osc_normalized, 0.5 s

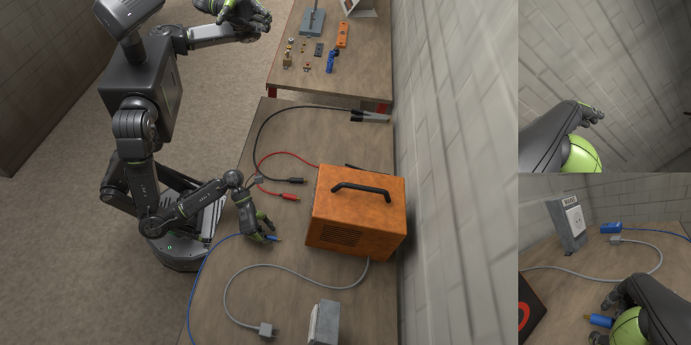R 442 -405 873, 69 -15 -71, -21 -98 1, 19, tips 15 23 124, 16 71 126, 7 43 73, -10 40 64, -21 40 57. L 364 -99 1440, 8 -99 8, -99 -9 -6, 96, tips 15 12 123, 21 -106 124, 4 -106 125, -13 -107 122, -28 -104 102. Camera 420 -877 1848, -2 60 -80, 100 2 -1

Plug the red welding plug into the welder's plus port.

[0.074, 0.503, 0.214, -0.009, -0.024, -0.064, 0.55, -0.007, -0.013, 0.000, 0.001, 0.014, 0.000, 0.000, 0.000, 0.000, 0.000, 0.000, 0.000, 0.000, 0.000, 0.006, 0.002, 0.001, -0.001, 0.000, 0.000, 0.000, -1.00, 0.000, 0.000, 0.000, 0.000, 0.000, 0.000, 0.000, 0.000, 0.000, 0.000, 0.000, 0.000, 0.000, 0.000, 0.000]
